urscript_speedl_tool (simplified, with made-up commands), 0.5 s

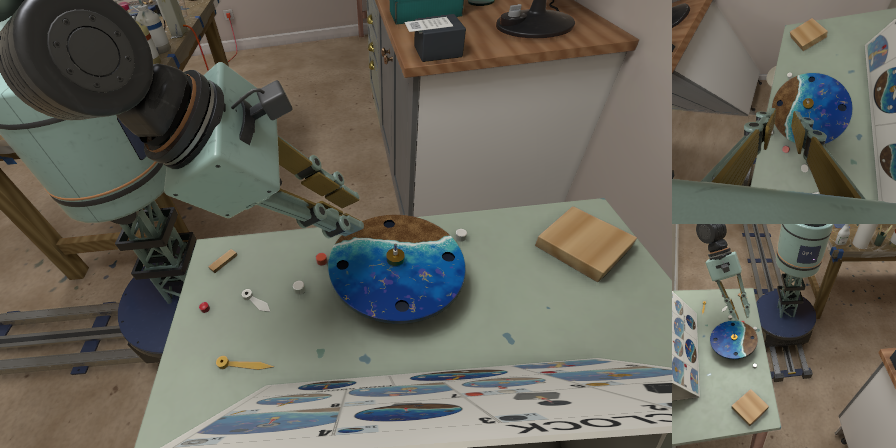R -30 363 395, 52 79 31, 7 32 -95, 33. Camera 493, -7 70 71, 99 11 0

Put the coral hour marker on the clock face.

speedl(in_tool([-0.087, -0.022, -0.014, -0.35, 0.35, 0.31]), a=5)
rq_move(206)
